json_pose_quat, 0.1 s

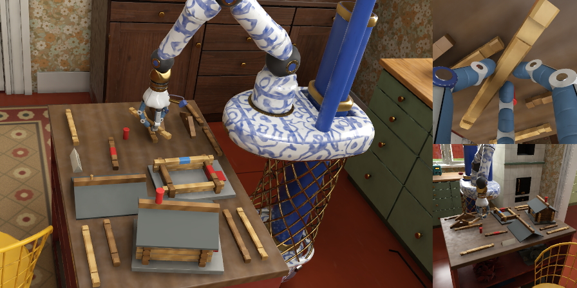R 436 -94 79, 1 -2 -100, 88 48 0, 20, tips 0 -20 147, 13 10 145, -14 10 145. Base. Camera 876 1330 1077, -36 -74 -57, -93 32 17
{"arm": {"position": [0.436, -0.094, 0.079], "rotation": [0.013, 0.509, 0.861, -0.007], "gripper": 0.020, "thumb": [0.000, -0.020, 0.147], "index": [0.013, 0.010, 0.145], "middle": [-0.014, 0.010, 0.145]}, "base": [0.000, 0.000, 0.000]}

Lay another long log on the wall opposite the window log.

{"arm": {"position": [0.417, -0.034, 0.092], "rotation": [0.009, 0.408, 0.913, -0.008], "gripper": 0.005, "thumb": [0.000, -0.014, 0.145], "index": [0.011, 0.006, 0.144], "middle": [-0.012, 0.007, 0.144]}}
